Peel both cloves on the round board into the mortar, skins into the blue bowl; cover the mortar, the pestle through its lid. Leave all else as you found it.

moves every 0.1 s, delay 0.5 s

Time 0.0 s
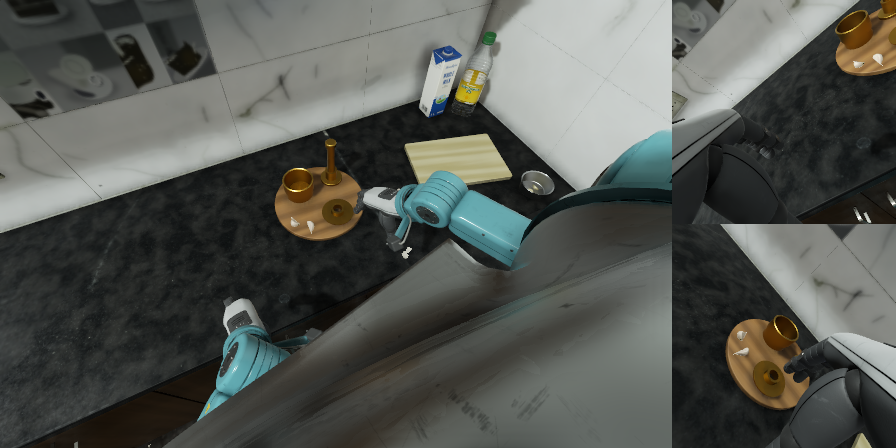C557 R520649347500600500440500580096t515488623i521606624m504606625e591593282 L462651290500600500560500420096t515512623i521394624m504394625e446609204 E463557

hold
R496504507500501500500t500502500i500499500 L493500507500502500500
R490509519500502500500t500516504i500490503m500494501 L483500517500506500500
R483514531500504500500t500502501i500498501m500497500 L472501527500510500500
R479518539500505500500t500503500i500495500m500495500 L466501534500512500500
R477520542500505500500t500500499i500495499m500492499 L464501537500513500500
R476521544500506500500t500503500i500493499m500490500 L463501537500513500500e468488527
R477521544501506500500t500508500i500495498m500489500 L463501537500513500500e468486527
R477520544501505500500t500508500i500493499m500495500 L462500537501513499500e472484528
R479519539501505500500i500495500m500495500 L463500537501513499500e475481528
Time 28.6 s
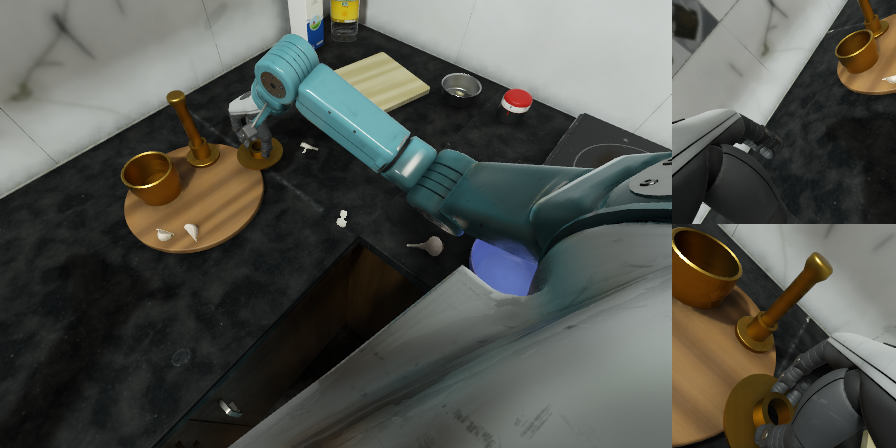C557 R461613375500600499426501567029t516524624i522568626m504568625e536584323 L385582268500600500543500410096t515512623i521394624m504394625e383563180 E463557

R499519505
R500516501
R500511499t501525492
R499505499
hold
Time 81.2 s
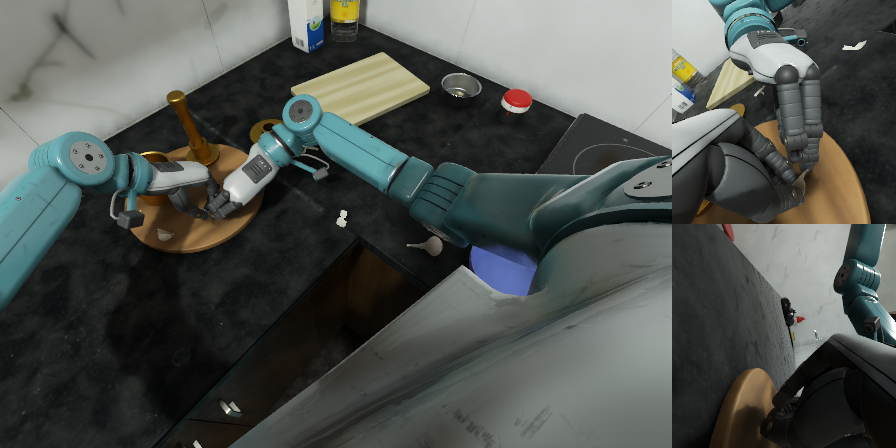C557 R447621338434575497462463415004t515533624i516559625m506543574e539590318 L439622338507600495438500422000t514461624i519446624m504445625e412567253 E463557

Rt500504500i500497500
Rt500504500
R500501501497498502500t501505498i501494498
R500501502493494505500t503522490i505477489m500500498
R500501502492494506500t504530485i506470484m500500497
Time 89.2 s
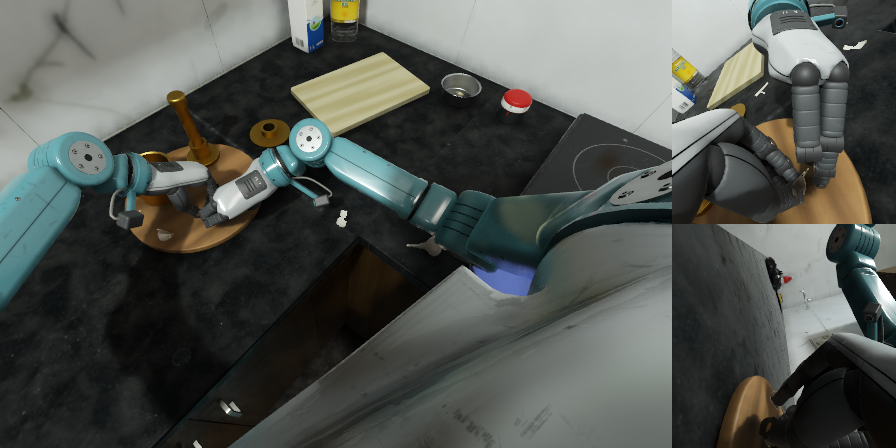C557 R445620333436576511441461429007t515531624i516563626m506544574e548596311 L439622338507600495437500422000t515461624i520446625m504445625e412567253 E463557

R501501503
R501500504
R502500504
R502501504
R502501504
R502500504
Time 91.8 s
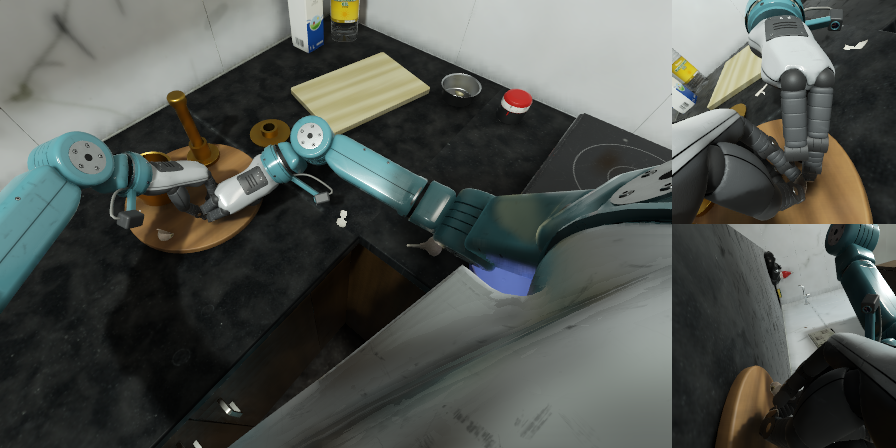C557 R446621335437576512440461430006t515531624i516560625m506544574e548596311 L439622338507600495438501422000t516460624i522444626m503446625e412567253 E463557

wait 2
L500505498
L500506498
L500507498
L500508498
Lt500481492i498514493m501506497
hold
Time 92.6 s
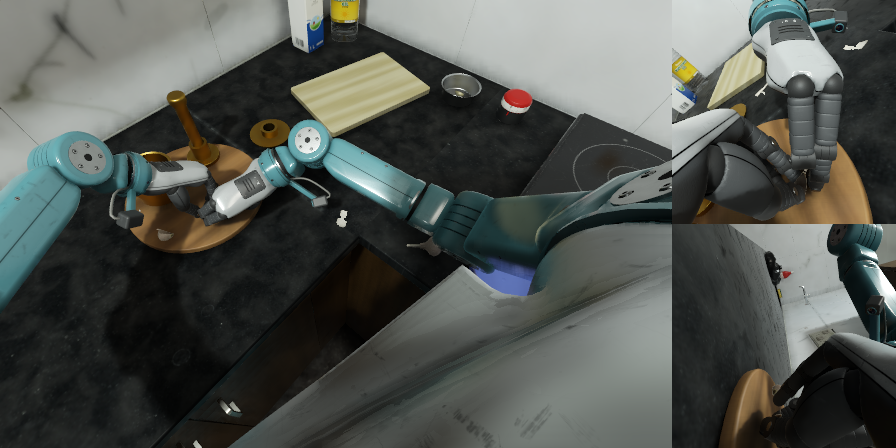C557 R445621334436576512440461430006t515532624i516562626m506544574e547596311 L439622338507600495438501422000t516460624i522445626m503446625e412567253 E463557

hold
hold
R500502502
R501503504
R502503505
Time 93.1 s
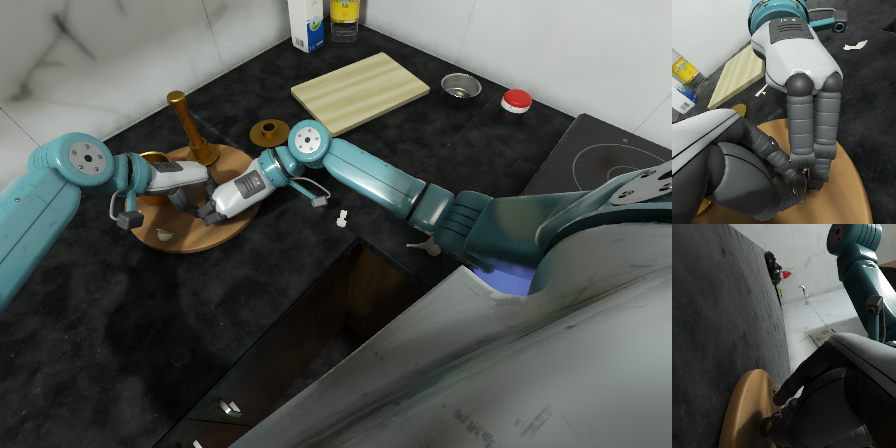C557 R445621334436576512440461430006t515532624i516562626m506544574e547596311 L439622338507600496438501422000t516460624i522445625m503445625e412567253 E463557

R502502505
R502502505t501497501
R502501505
R502501505t501496501
R502501504t501495501i500499500
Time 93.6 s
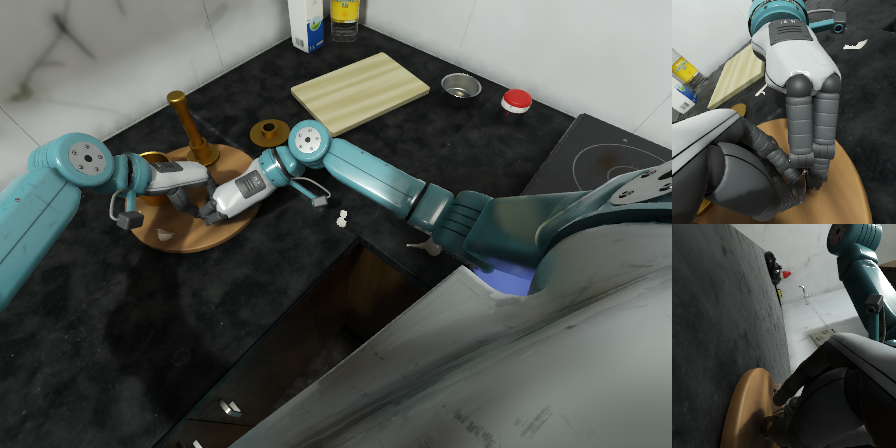C557 R445622335436576512440461430005t515533624i516562626m506544574e547596311 L439622338507600495438501422000t515461624i522446625m504445625e412567253 E463557

R502501504
R502501505t501494502
Ri500497499
Ri500496499
R501502503t502493502 Lt502482493m501508497
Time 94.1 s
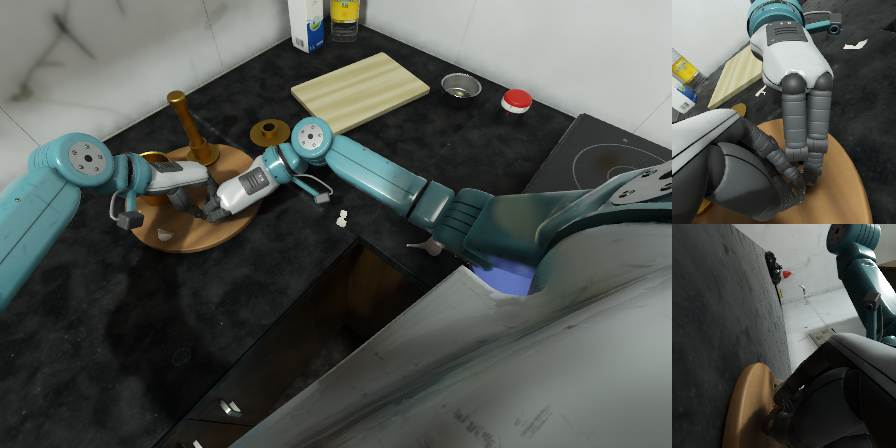C557 R446622337436576512440461430005t515534624i515564626m506544574e547596312 L439622338507600496438501422000t515460624i522445625m504445625e412567253 E463557

Ri500495499
Rt502492501
R501501503
R502501504t502491501i500495498
R503500505
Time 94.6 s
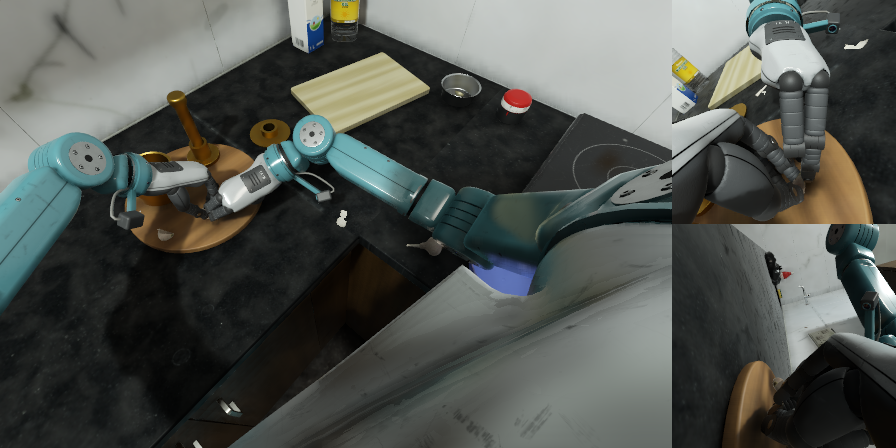C557 R446622338436576512440461430005t515534624i516564626m506544574e547595312 L439622338507600496438501422000t515460624i522444625m504445625e412567253 E463557

R504500506
R503500506
R502501505 Lt500484494i498517493m500508496
hold
Ri499494499
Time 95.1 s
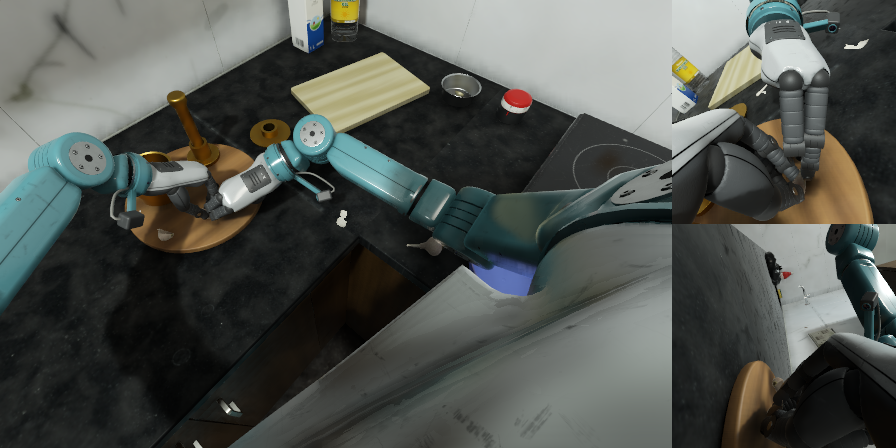C557 R447622338436576512440461430006t515532624i516563626m506544574e548595312 L439622338507600496438501422000t516460624i522444625m504445625e412567253 E463557

hold
hold
Rt502495502i500493498 L500506497
R501500504 L500504497
L500503497
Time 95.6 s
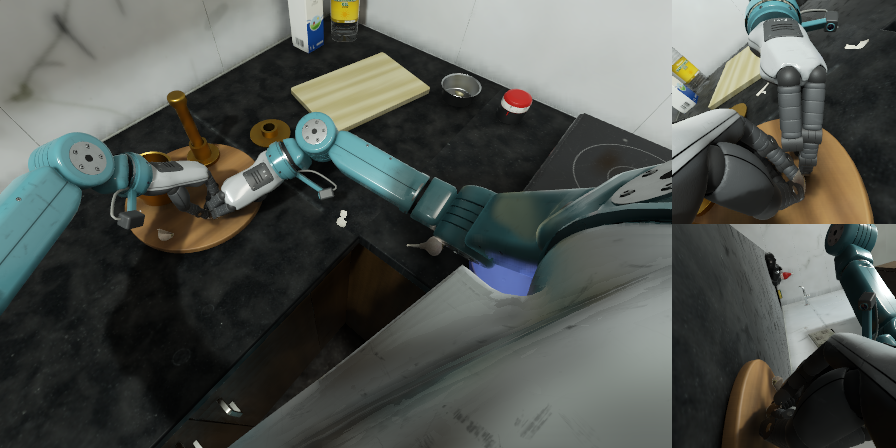C557 R447621338436576511441461430008t515531624i515563625m506544574e548595312 L439622338507600496438501422000t516459624i522442626m503445625e412567253 E463557

Ri500493498 L500502497t499485494i498519492m501507496
Rt502496501 L500501497
L500501497
Rt502497500i500493498
R500502503500501499500t501498500 L500503498i500520491m501503498
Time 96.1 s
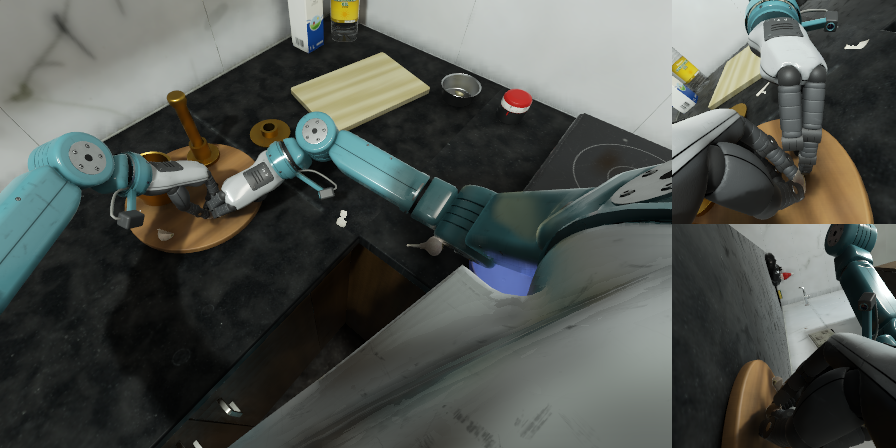C557 R448621338436576511441461430008t515531625i515563626m506544574e548595312 L439622338507600495438501422000t516458624i522442626m503446625e412567253 E463557

Rt501499499
Rt501500499 Li498518493m500503499
Rt500502499
R500502501t499503499i501491497 Lt499490496i496515494m500503499
R499502496t498503500 Lt500492497i500515494m500502499
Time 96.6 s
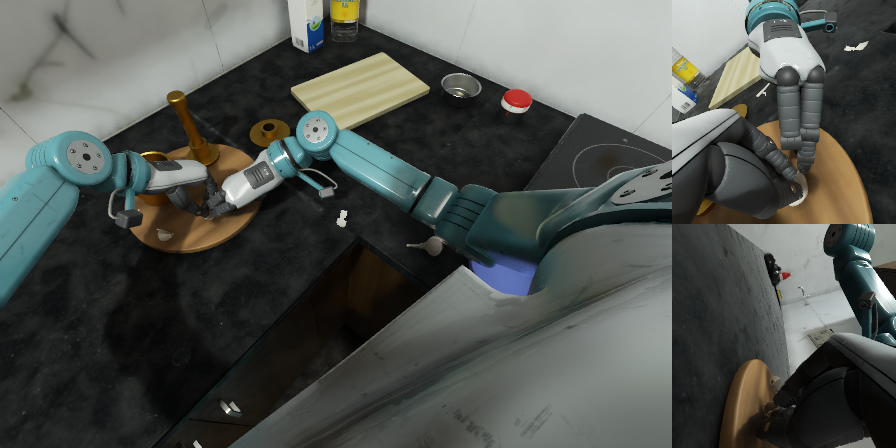C557 R448621339436576511440461430010t516528625i515562626m506544574e548595312 L439621338507600495438501422000t516457623i521442626m504448623e412567253 E463557

R499500492 Lt500494497i501514494m500501499
R501498490 Lt500495498i500513495m500501500
R504495490 Lt500495498m501500500
R508493490i499502501 Lt501498500i499505498m500499501
R508494493i499506502
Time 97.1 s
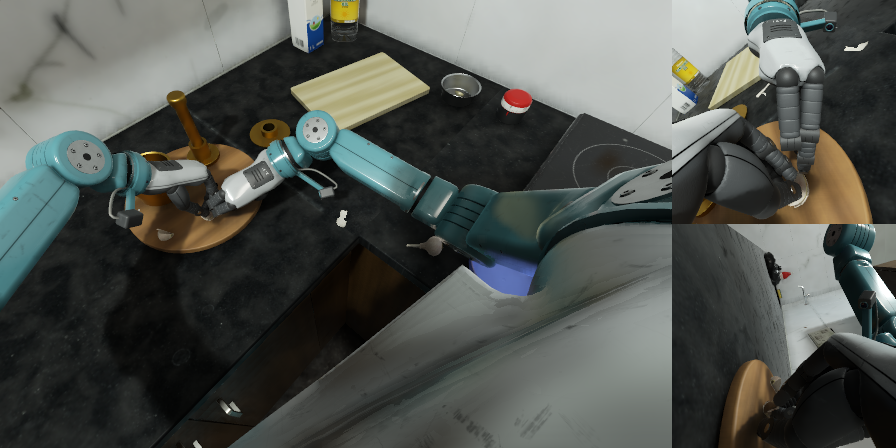C557 R448621338437576512440461430008t516530624i515562625m506544574e548595312 L439621338507600495438501422000t515457623i520443626m504448624e412567252 E463557

Ri499507502
hold
hold
hold
L500500500500500500500
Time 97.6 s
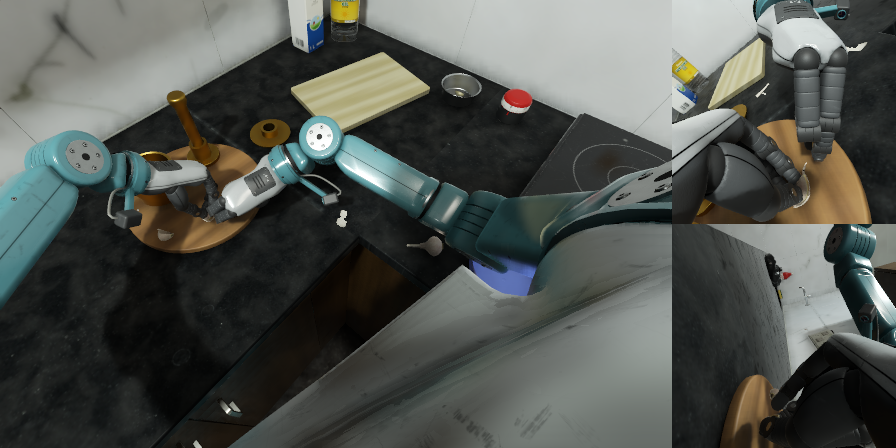C557 R450619333437577512439461430004t515531625i516557624m506544574e552596311 L439621337507600495438501422000t514459624i521446625m504447624e412567252 E463557

hold
hold
hold
L500500500
Li500503499m500501499
hold
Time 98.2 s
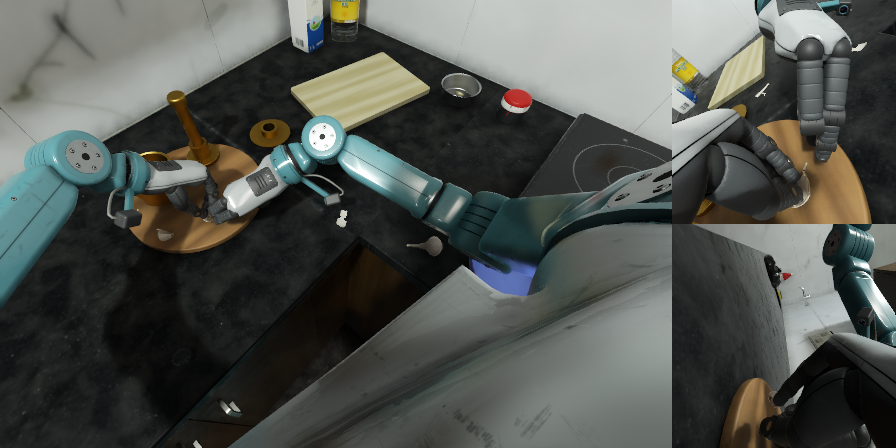C557 R450618333437577512440461430006t515532625i516562625m506544574e553596310 L439621337507600495438500422000t514459624i521446625m504447624e411567252 E463557

hold
hold
Lt500498499i500501499
Lt500501500i500499500m500499500
hold
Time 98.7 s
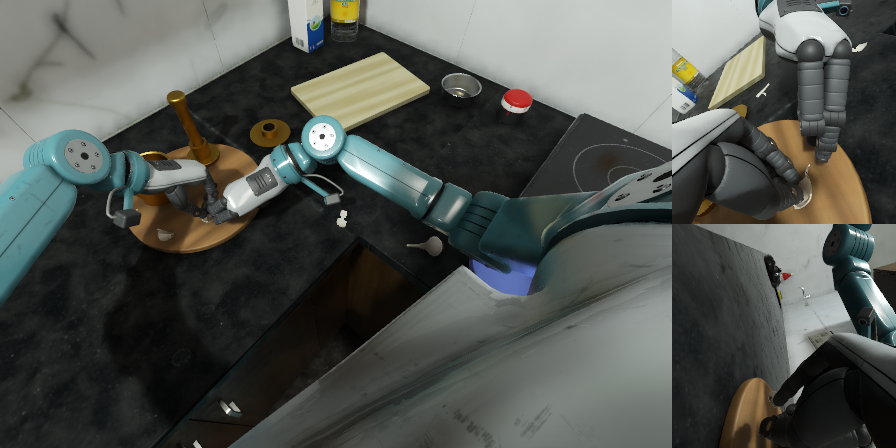C557 R450618333437577512440461430006t515532625i516562625m506544574e553596310 L439620337507600495438500422000t515459624i521447624m504447624e411567252 E463557

Lt500502500i500498500m500498500
Lt500503500i500497500m500497500
Lt500504500i500496500m500496500
Lt500506501i500495501m500495501
Lm500496501
Lt501503500m500497501
hold
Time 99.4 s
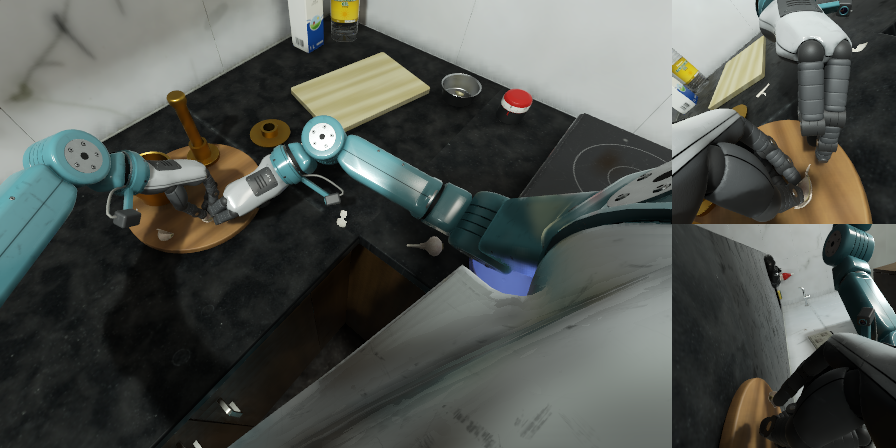C557 R450618333437577512440461430006t515532625i516562625m506544574e553596310 L439621337507600495438500422002t514461624i521444624m504445624e411567252 E463557

hold
Li500499500
hold
hold
L500504499
L501507498
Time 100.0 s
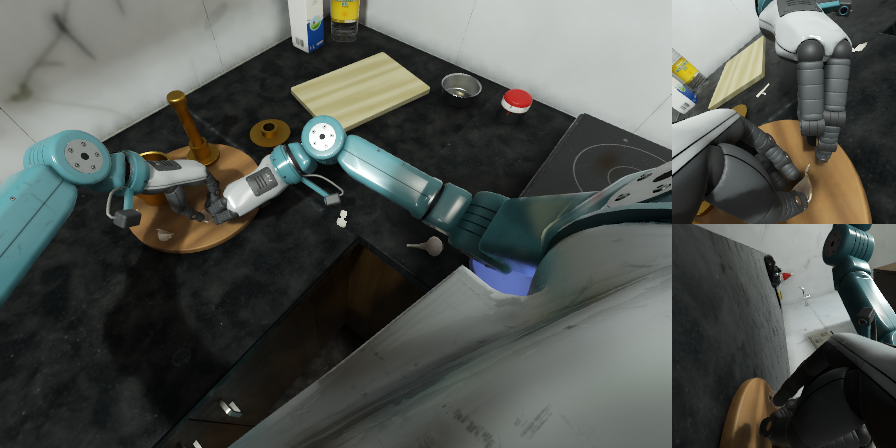C557 R450618333437577512440461430006t515532625i516562625m506544574e553596310 L439621337507600495438501422013t515467624i521439625m504439625e411567252 E463557

L501507498
hold
L500501499
hold
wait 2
Lt500496500i500504500m500505500
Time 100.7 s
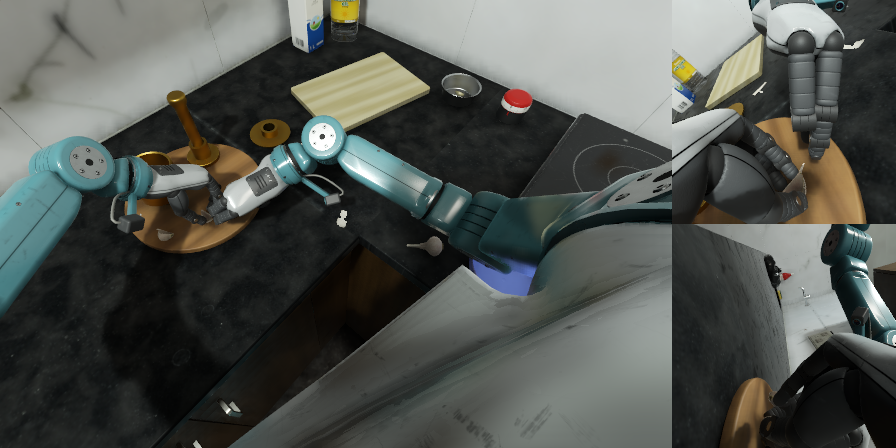C557 R450618333437577512440461430006t515532625i516562625m506544574e553596310 L439623337507600495438501422013t515467624i521439625m504439625e412568252 E463557

hold
Lt500496500i500504500m500505500
Lt499500500i501500500m501500500
Lt500496498i500502499m501501499
Lt501492497i500504498m500502498
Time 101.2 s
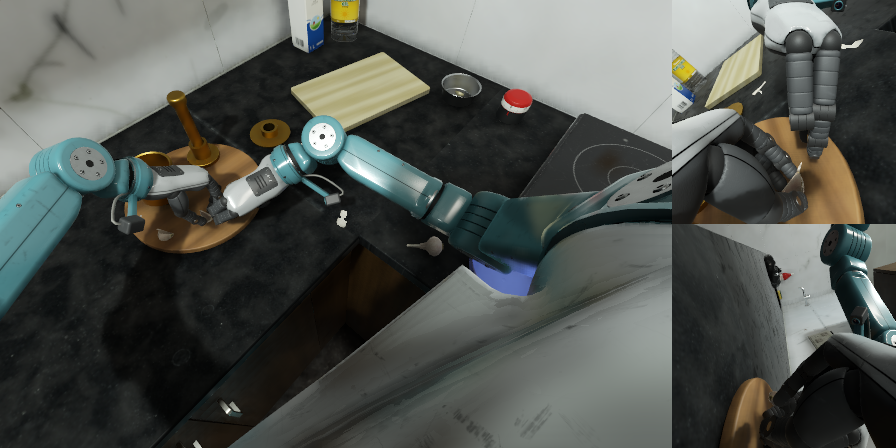C557 R450618333437577512440461430006t515532625i516562625m506544574e553596310 L439623337507600495438501422011t515466624i521440625m504440625e412568251 E463557

Lt501491497i499505498
hold
hold
hold
L500497500
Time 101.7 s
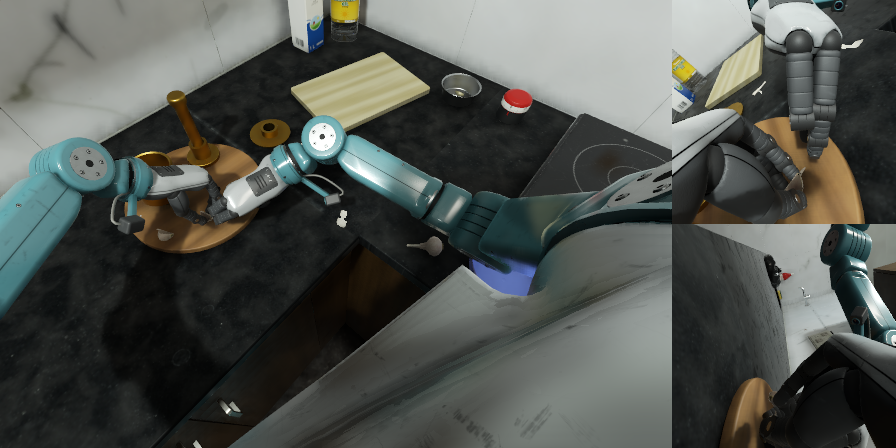C557 R450618333437577512440461430006t515532625i516562625m506544574e553596310 L439623337507600495438501422008t515465624i521442625m504443625e412568251 E463557

L500493500
L500491500
L500491500
L500491500
L499492500
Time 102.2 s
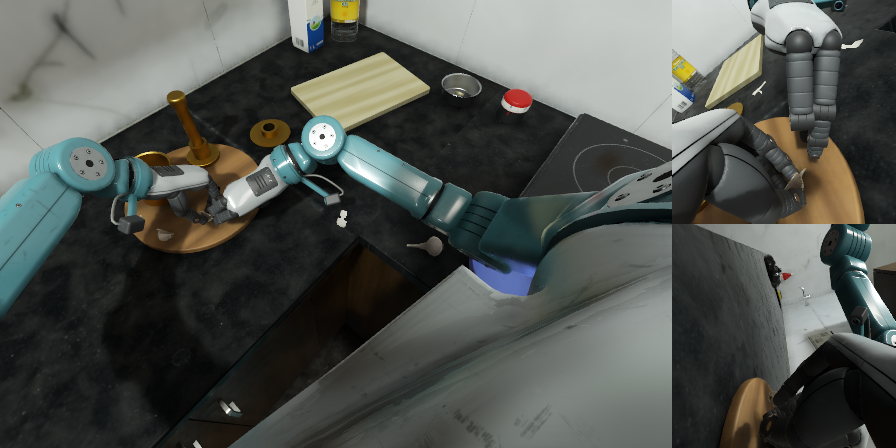C557 R450618333437577512440461430006t515532625i516562625m506544574e553596310 L439622337507600495438501422006t515464624i521442625m504444624e411568251 E463557

L499495500
hold
hold
hold
R508496505t500495500i499506501
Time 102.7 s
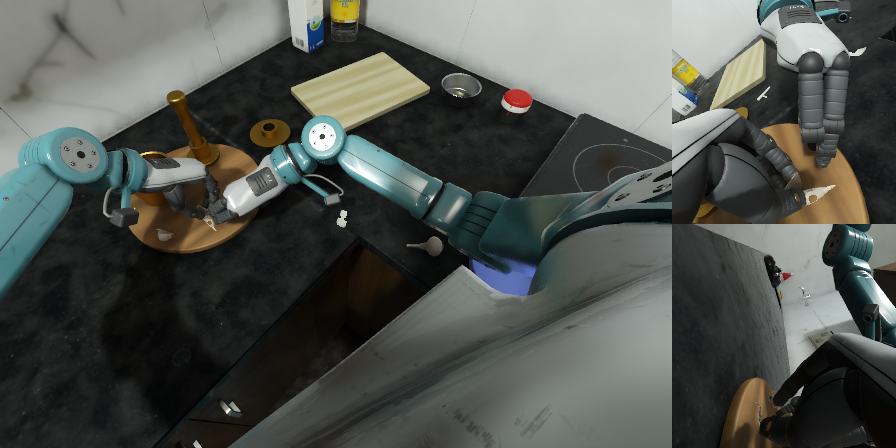C557 R450618333437577512440461430006t515532625i516562625m506544574e553596310 L439618337507600495438501422006t515464624i521442625m504444624e410566251 E463557

R516492512499501500500t500497500i499504501 L501500501
R523490521496509498500t500493500i500508500 L505501507502500499500
R524490525493517496500t500499500i500501500 L509501514504500498500
R520492525490523494500t500495500i500506500 L512502518506500497500
R515495523488526494500t501490500i500510500 L514502520507500497500
R512496522488528494500 L513503519507500497500e514499509
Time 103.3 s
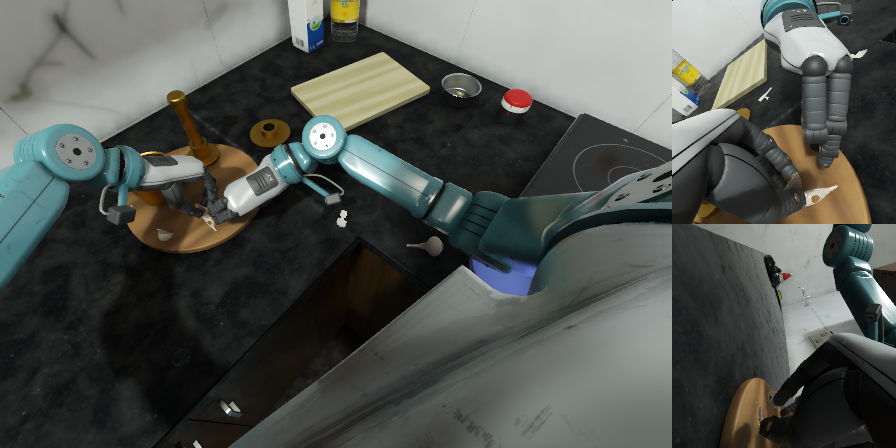C557 R451618334437577512440461430008t515531625i515563626m506544574e554596311 L439617337507600495438501422006t515464624i521442625m504444624e410566251 E463557

R511496520488528493500t500493500 L511504516506500497500e511496509
R510496520488528493500 L506506510e508497506
R510497521488529493500e494505494 L503508505502500499500e506499503
R510497521488529493500e488507493 L501509502e504500501
R510496521488528494500i500499500 L500509500e503500501
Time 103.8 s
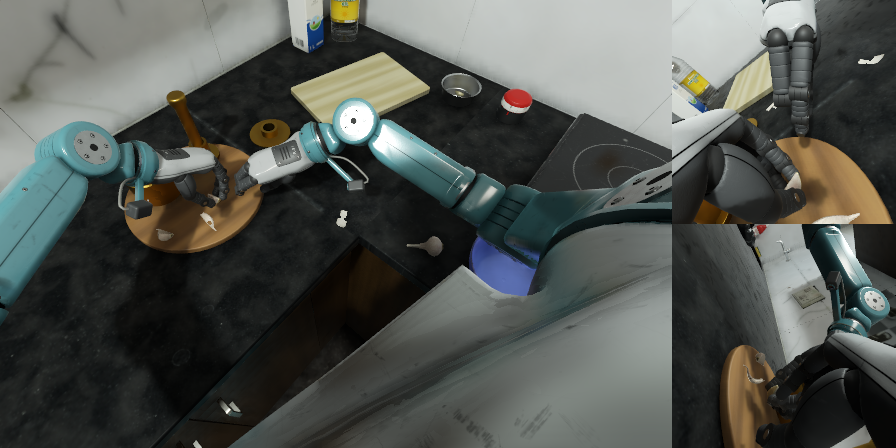C557 R462614346448583518419459458021t515523625i515573626m506544574e564594311 L444618344511599502438509422006t515464624i521442625m504444624e416567255 E463557

R510496522488528494500
R510497521488528493500 L499502500t501494499i500504499m500501500
R509497520489527493500 Lt500498500i500501500
R508497518490524494500 Lt500501500i500499500m500499500
R505498511494514497500 Lt500502500i500499500
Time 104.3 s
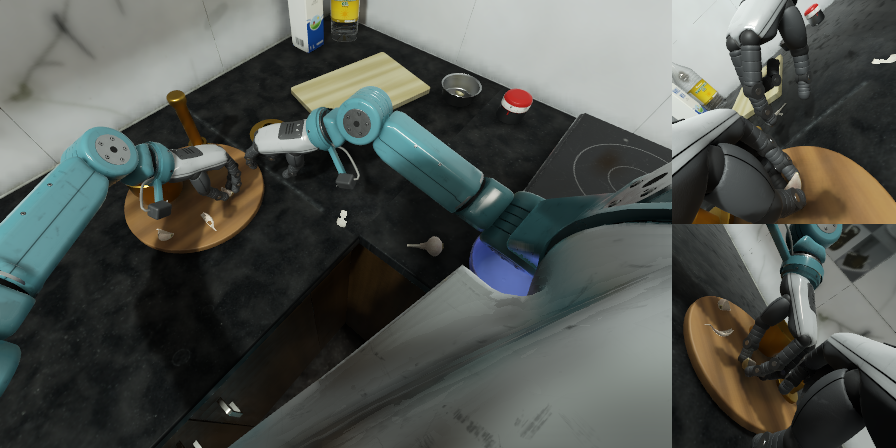C557 R470612358471594520407468517030t515516625i515578626m506544574e562596308 L447622349514599508438515423006t515464624i521442625m504444624e420565258 E463557

R502500504498505499500 Lt500502500i500498500m500498500
R501500500 Lt500503500i500498500m500497500
Lt500504500i500497500m500497500
Lt500504500i500499500
Lt500504500
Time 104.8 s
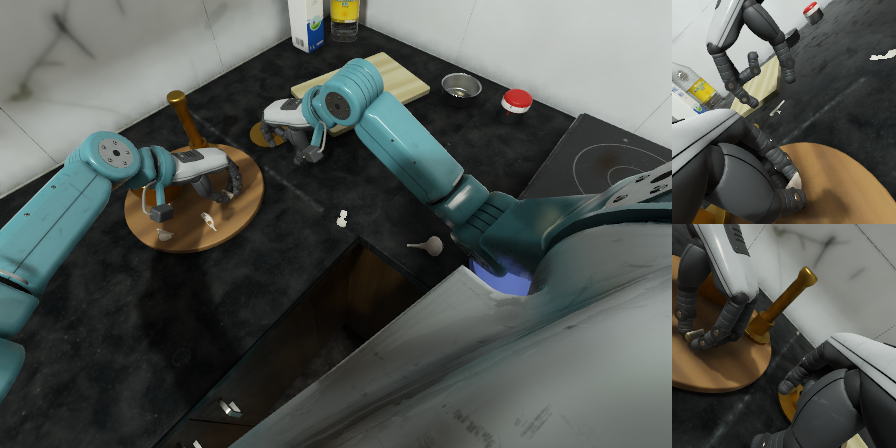C557 R475611367488599509422485561030t515516625i515578626m506544574e553596310 L447623349514599508438515423008t515465624i521440625m504443625e420565258 E463557

hold
L500498500t500501500
L500495500499500498500t500496500i500503499m501501500
L498491499t501491498i500505498m501502499
L497490497499499498500e489494497
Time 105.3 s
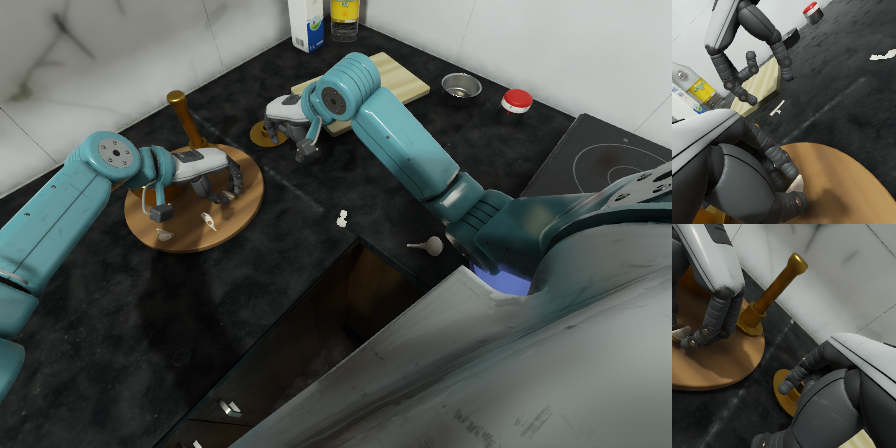C557 R475611367489599509423486563030t515516625i515578626m506544574e553596310 L447623349514599508438515423014t515468624i521437625m504440625e420565258 E463557

L496493494t500504501i500497501m500499501e486495495
L496497493t499503501i500497501m500499501e488498494
L496499495t500499500i500501500m500501500e492501495
L498499497t500502501i500498501m499500500
Lt500499500i500501500m500501500
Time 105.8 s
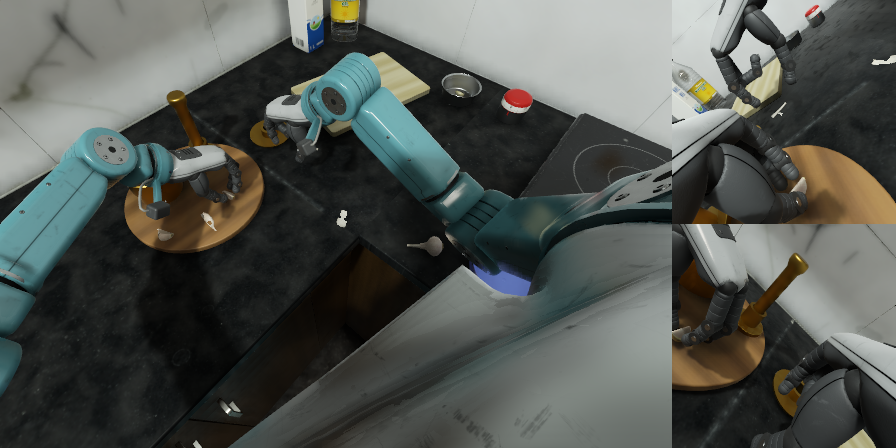C557 R475611367489599509423486563030t515516625i515578626m506544574e553596310 L447621348516598507438516423010t516466623i521441624m504440625e420565258 E463557

Lt499502501i500499501m500499501
hold
Lm500499500
L499502500500501500500
L499504500
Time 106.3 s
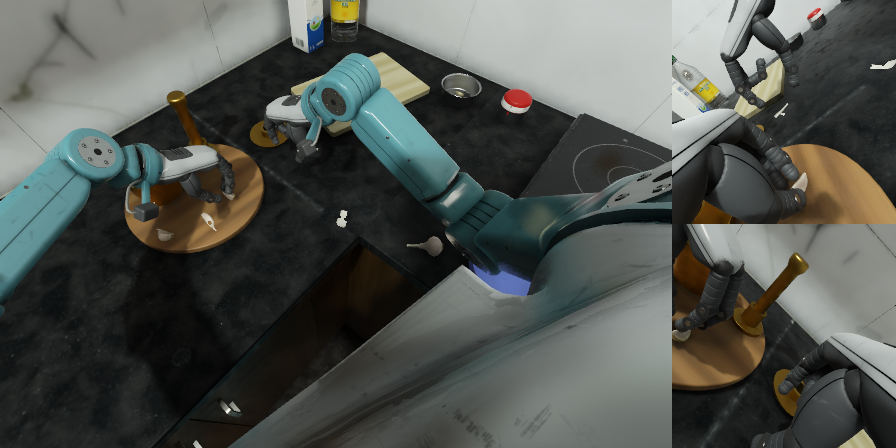C557 R475611367489599509423486563030t515516625i515578626m506544574e553596310 L445619346517598507439516422010t516465624i521439625m504441625e414564256 E463557

L500504500
L500503499
L499502498
L498502497
L498502496
L498503496
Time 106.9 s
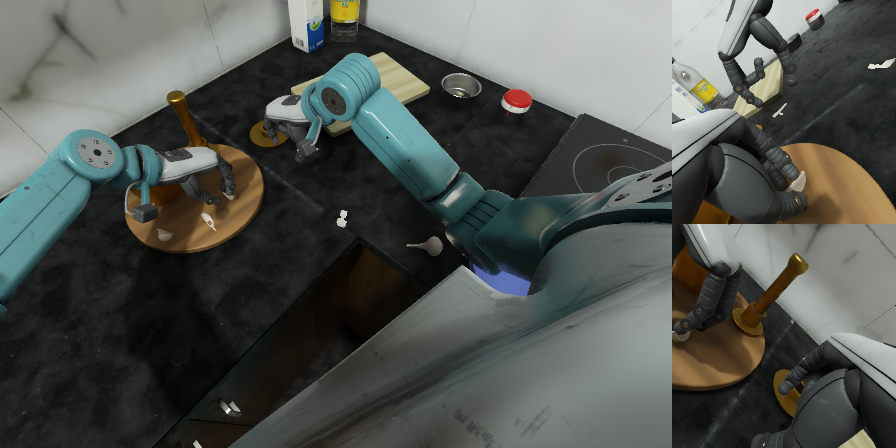C557 R475611367489599509423486563030t515516625i515578626m506544574e553596310 L445620346517598507438516423012t515467624i521439626m504440625e415564256 E463557

L497504496
L498503496
L498502497
L498502497
L498501498
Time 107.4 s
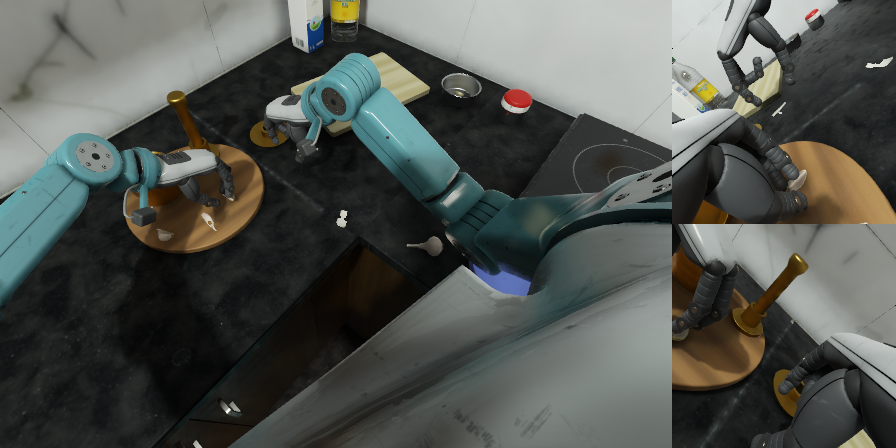C557 R475611367489599509423486563030t515516625i515578626m506544574e553596310 L444620345517598507438516423012t515467624i521439626m504440625e413565255 E463557

L498500499
L499498500
L500495501
L501492504
L502491506
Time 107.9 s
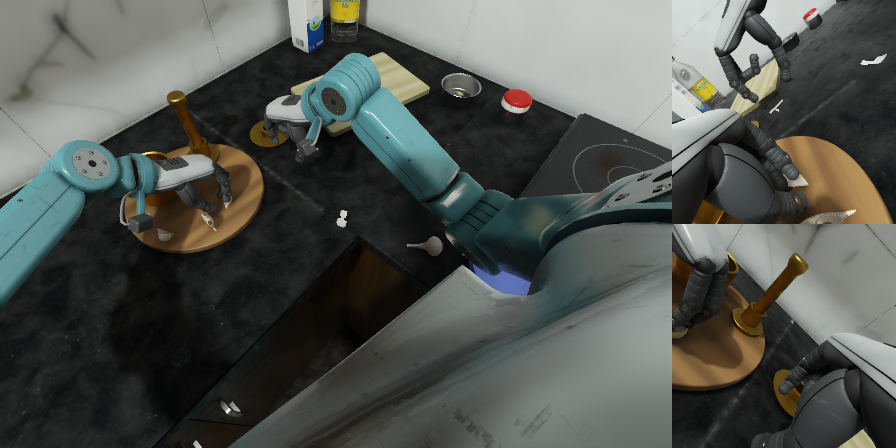C557 R475611367489599509423486563030t515516625i515578626m506544574e553596310 L443621343517598507438516423012t515467624i521439625m504440625e412566253 E463557

L502494505
hold
hold
hold
L500501500502506502500
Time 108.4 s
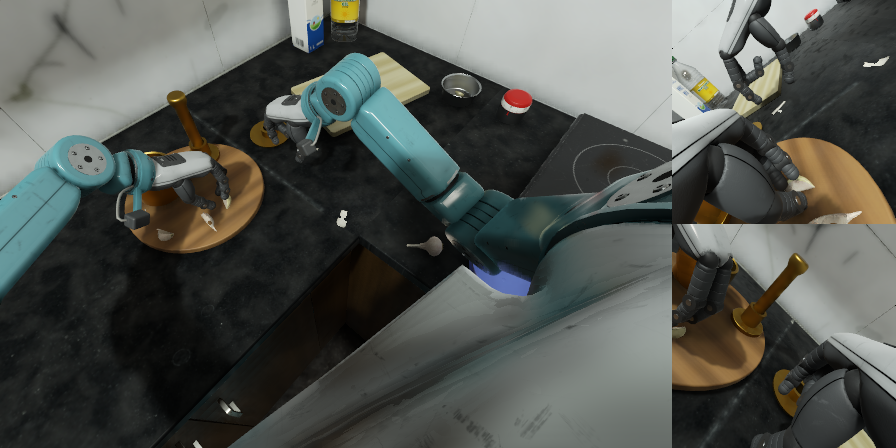C557 R475611367489599509423486563030t515516625i515578626m506544574e553596310 L443619344517598507438516423012t515467624i521439625m504440625e412564254 E463557

L500501500504511503500
L500502500505514504500
L499502499506515504500
L500503499506514504500
L500505500504511503500e507493507
L500504500502506502500
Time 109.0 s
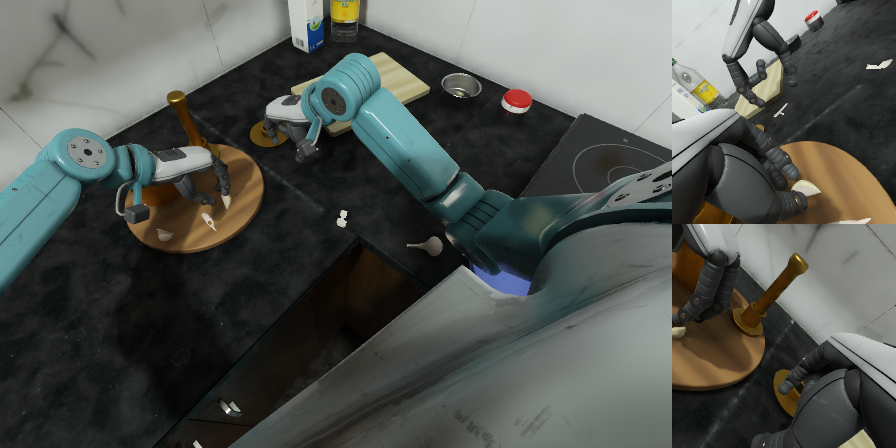C557 R475611367489599509423486563030t515516625i515578626m506544574e553596310 L443618345516598507436516425012t515467624i521439625m504440625e413564255 E463557

hold
hold
L500500500500500500500
hold
hold
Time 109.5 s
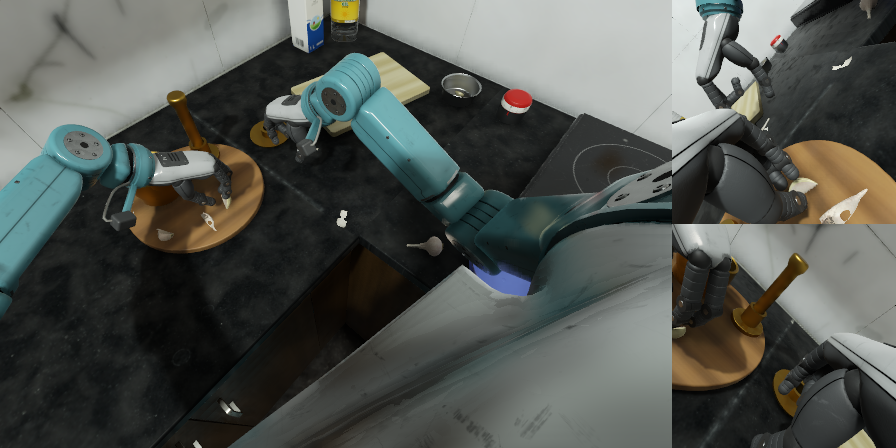C557 R475611367489599509423486563030t515516625i515578626m506544574e553596310 L443620345512598514418517445012t515467624i521439625m504440625e418562259 E463557

hold
L499501499
L499502499
L499504499e500498501
L500504500e501497502
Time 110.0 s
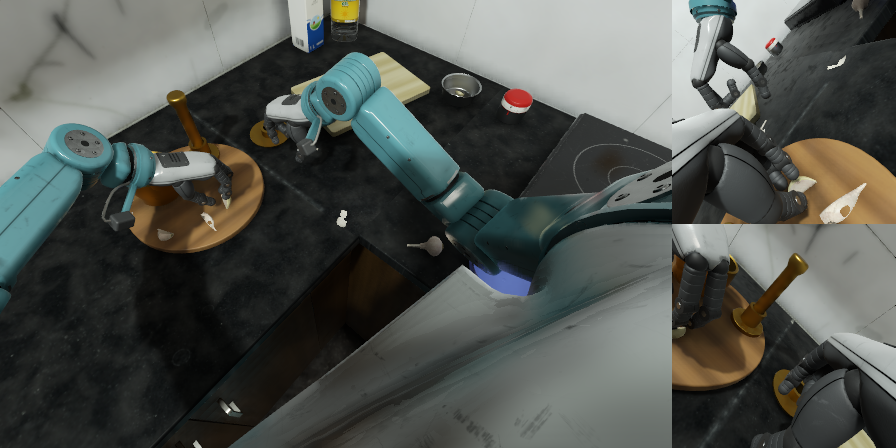C557 R475611367489599509423486563030t515516625i515578626m506544574e553596310 L443620345511598514418517446012t515467624i521439625m504440625e418562259 E463557

L500504500e501497502
L500505500
L500507500
hold
hold
hold
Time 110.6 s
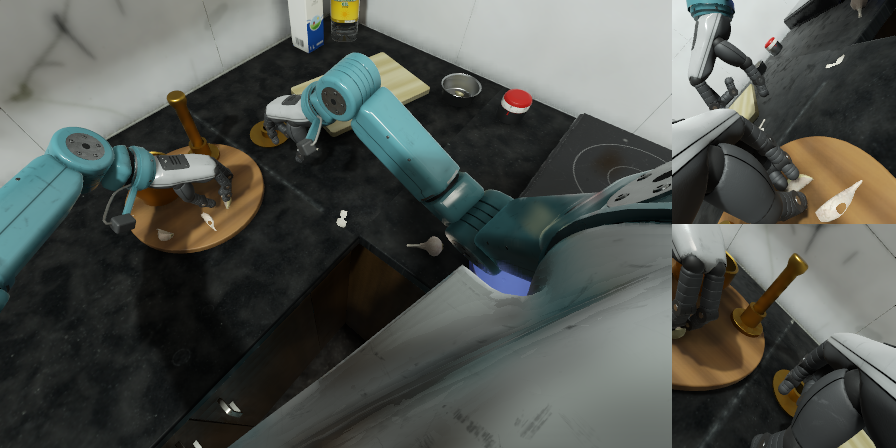C557 R475611367489599509423485563030t515516625i515578626m506544574e552596311 L443621345512598514418517446012t515467624i521440625m504440625e417561259 E463557

L500506499
Lm500498501
L500508499
hold
hold
